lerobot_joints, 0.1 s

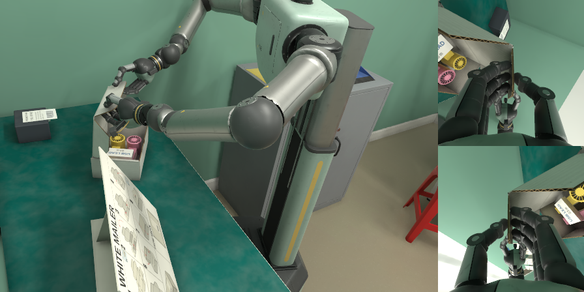R joints 79 60 -113 122 15 -26 -90, 599 -93 1049, 76 57 -31, -40 3 -92, 1, tips 0 -12 145, 23 7 147, 0 7 147, -23 6 146. L joints 87 54 -119 115 14 -13 -86, 615 63 1052, 65 -70 -30, 39 -3 92, 1, tips 0 11 145, 23 -8 147, 0 -8 147, -23 -7 146. Torso joints 793. Base. Camera 498 1056 1622, -19 -80 -57, -98 15 12
{"right_j1.pos": 78.9, "right_j2.pos": 59.6, "right_j3.pos": -112.6, "right_j4.pos": 122.4, "right_j5.pos": 15.2, "right_j6.pos": -26.5, "right_j7.pos": -90.2, "right_grip.pos": 1, "right_thumb_x.pos": 0.0, "right_thumb_y.pos": -12.1, "right_thumb_z.pos": 145.1, "right_index_x.pos": 23.0, "right_index_y.pos": 7.5, "right_index_z.pos": 146.8, "right_middle_x.pos": 0.0, "right_middle_y.pos": 7.0, "right_middle_z.pos": 146.7, "right_ring_x.pos": -23.0, "right_ring_y.pos": 6.4, "right_ring_z.pos": 146.1, "left_j1.pos": 86.7, "left_j2.pos": 54.3, "left_j3.pos": -119.4, "left_j4.pos": 114.7, "left_j5.pos": 14.5, "left_j6.pos": -13.2, "left_j7.pos": -86.4, "left_grip.pos": 1, "left_thumb_x.pos": 0.0, "left_thumb_y.pos": 11.2, "left_thumb_z.pos": 144.8, "left_index_x.pos": 23.0, "left_index_y.pos": -8.4, "left_index_z.pos": 147.1, "left_middle_x.pos": 0.0, "left_middle_y.pos": -7.8, "left_middle_z.pos": 146.8, "left_ring_x.pos": -23.0, "left_ring_y.pos": -7.3, "left_ring_z.pos": 146.3, "t1.pos": 793.1, "forward.pos": 0.0, "left.pos": 0.0, "turn_left.pos": 0.0}

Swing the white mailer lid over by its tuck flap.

{"right_j1.pos": 78.9, "right_j2.pos": 59.7, "right_j3.pos": -112.6, "right_j4.pos": 122.3, "right_j5.pos": 15.3, "right_j6.pos": -26.0, "right_j7.pos": -90.4, "right_grip.pos": 3, "right_thumb_x.pos": 0.0, "right_thumb_y.pos": -13.6, "right_thumb_z.pos": 145.1, "right_index_x.pos": 23.0, "right_index_y.pos": 8.9, "right_index_z.pos": 146.8, "right_middle_x.pos": 0.0, "right_middle_y.pos": 7.7, "right_middle_z.pos": 146.7, "right_ring_x.pos": -23.0, "right_ring_y.pos": 8.4, "right_ring_z.pos": 146.2, "left_j1.pos": 86.7, "left_j2.pos": 54.2, "left_j3.pos": -119.4, "left_j4.pos": 114.7, "left_j5.pos": 14.5, "left_j6.pos": -13.2, "left_j7.pos": -86.5, "left_grip.pos": 3, "left_thumb_x.pos": 0.0, "left_thumb_y.pos": 12.7, "left_thumb_z.pos": 144.8, "left_index_x.pos": 23.0, "left_index_y.pos": -9.8, "left_index_z.pos": 147.1, "left_middle_x.pos": 0.0, "left_middle_y.pos": -9.3, "left_middle_z.pos": 146.8, "left_ring_x.pos": -23.0, "left_ring_y.pos": -9.8, "left_ring_z.pos": 146.2, "t1.pos": 793.2, "forward.pos": 0.0, "left.pos": 0.0, "turn_left.pos": 0.0}
